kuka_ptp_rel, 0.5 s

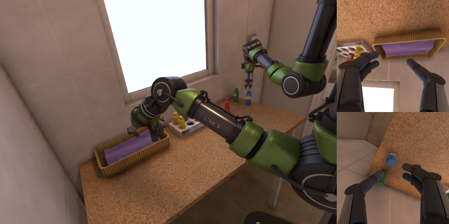R joints 49 -2 115 -20 -79 -150, 327 -559 141, 0 1 -100, -16 99 1, 41, tips 0 -30 146, 12 29 147, -12 29 147. L joints -5 -5 120 -17 -66 -113, 558 159 192, 44 -38 -82, 65 76 0, 60, tips 0 39 146, 12 -38 147, -12 -38 147. Torso joints 700. Base. Camera 189 519 517, 52 -72 -45, -84 -53 -13

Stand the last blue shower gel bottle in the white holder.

R: PTP_REL {A1 0.71, A2 -0.27, A3 -0.98, A4 0.15, A5 1.57, A6 0.04}
R: GRIP(41.2)
L: GRIP(60.2)
